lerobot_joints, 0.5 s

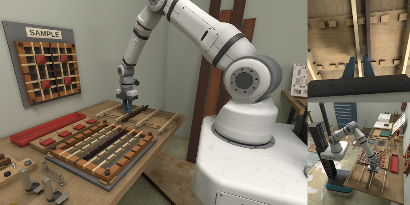R joints 27 48 95 0 37 72, 575 -258 37, 0 0 -100, -99 14 0, 19. Torso joints 530. Base. Camera 163 481 361, 31 -90 -31, -94 -33 1
{"j1.pos": 26.6, "j2.pos": 48.2, "j3.pos": 94.8, "j4.pos": 0.0, "j5.pos": 37.1, "j6.pos": 71.5, "grip.pos": 17, "t1.pos": 529.8, "forward.pos": 0.0, "left.pos": 0.0, "turn_left.pos": 0.0}

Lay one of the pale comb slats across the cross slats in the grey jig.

{"j1.pos": 27.6, "j2.pos": 50.5, "j3.pos": 93.7, "j4.pos": -0.1, "j5.pos": 35.7, "j6.pos": 70.6, "grip.pos": 17, "t1.pos": 529.8, "forward.pos": 0.0, "left.pos": 0.0, "turn_left.pos": 0.0}
